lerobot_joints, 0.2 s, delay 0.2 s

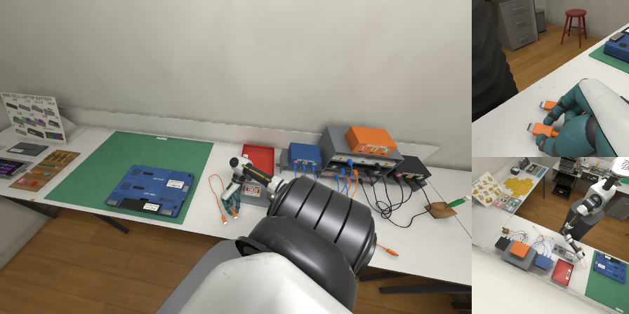R joints -5 37 89 87 -95 -48, 244 -286 28, -55 31 -77, 49 87 0, 5, tips 16 31 124, 16 58 126, 7 44 64, -10 41 58, -21 41 52. Torso joints 447. Base. Head -50 48. Camera 41 -65 748, 43 -51 -75, -77 -64 0
{"j1.pos": -4.8, "j2.pos": 36.7, "j3.pos": 88.6, "j4.pos": 87.4, "j5.pos": -95.3, "j6.pos": -48.0, "grip.pos": 6, "thumb_x.pos": 16.1, "thumb_y.pos": 30.8, "thumb_z.pos": 124.2, "index_x.pos": 15.9, "index_y.pos": 57.9, "index_z.pos": 125.6, "middle_x.pos": 6.6, "middle_y.pos": 44.4, "middle_z.pos": 64.0, "ring_x.pos": -9.7, "ring_y.pos": 41.4, "ring_z.pos": 57.6, "little_x.pos": -21.4, "little_y.pos": 40.8, "little_z.pos": 52.4, "t1.pos": 447.5, "forward.pos": 0.0, "left.pos": 0.0, "turn_left.pos": 0.0, "pan.pos": -49.9, "tilt.pos": 48.0}

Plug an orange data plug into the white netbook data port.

{"j1.pos": -4.6, "j2.pos": 43.9, "j3.pos": 97.5, "j4.pos": 97.2, "j5.pos": -97.1, "j6.pos": -35.9, "grip.pos": 0, "thumb_x.pos": 16.6, "thumb_y.pos": 42.2, "thumb_z.pos": 121.2, "index_x.pos": 17.7, "index_y.pos": 47.6, "index_z.pos": 121.8, "middle_x.pos": 6.6, "middle_y.pos": 45.4, "middle_z.pos": 62.7, "ring_x.pos": -10.6, "ring_y.pos": 42.8, "ring_z.pos": 55.9, "little_x.pos": -21.5, "little_y.pos": 42.1, "little_z.pos": 51.0, "t1.pos": 447.5, "forward.pos": -0.2, "left.pos": -0.1, "turn_left.pos": 0.0, "pan.pos": -49.7, "tilt.pos": 48.1}
